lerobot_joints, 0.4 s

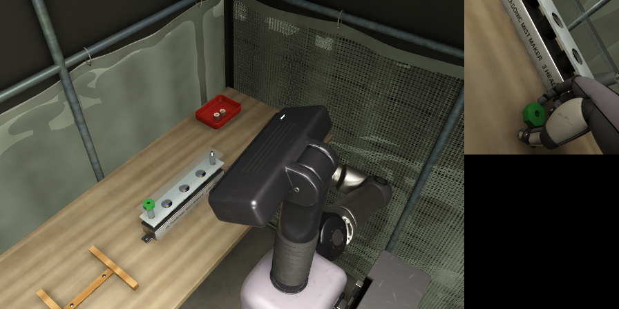R joints 147 112 36 129 -107 -65 5, 399 -286 17, 0 0 -100, 94 34 0, 27, tips 13 12 104, 12 67 105, 5 36 62, -8 34 55. Torso joints 715. Base. Camera -101 347 977, 44 -55 -71, -79 -62 -1
{"j1.pos": 146.5, "j2.pos": 112.1, "j3.pos": 36.3, "j4.pos": 128.9, "j5.pos": -107.0, "j6.pos": -65.2, "j7.pos": 4.9, "grip.pos": 34, "thumb_x.pos": 12.7, "thumb_y.pos": 11.9, "thumb_z.pos": 104.5, "index_x.pos": 12.5, "index_y.pos": 66.9, "index_z.pos": 105.4, "middle_x.pos": 5.5, "middle_y.pos": 36.1, "middle_z.pos": 61.8, "ring_x.pos": -8.4, "ring_y.pos": 34.1, "ring_z.pos": 55.3, "t1.pos": 714.5, "forward.pos": 0.0, "left.pos": 0.0, "turn_left.pos": 0.0}

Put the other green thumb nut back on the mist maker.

{"j1.pos": 146.5, "j2.pos": 112.1, "j3.pos": 36.3, "j4.pos": 128.9, "j5.pos": -107.1, "j6.pos": -65.1, "j7.pos": 4.9, "grip.pos": 12, "thumb_x.pos": 12.7, "thumb_y.pos": 24.5, "thumb_z.pos": 104.5, "index_x.pos": 12.5, "index_y.pos": 54.2, "index_z.pos": 105.4, "middle_x.pos": 5.5, "middle_y.pos": 36.5, "middle_z.pos": 61.4, "ring_x.pos": -8.3, "ring_y.pos": 34.2, "ring_z.pos": 54.7, "t1.pos": 714.5, "forward.pos": 0.0, "left.pos": 0.0, "turn_left.pos": 0.0}
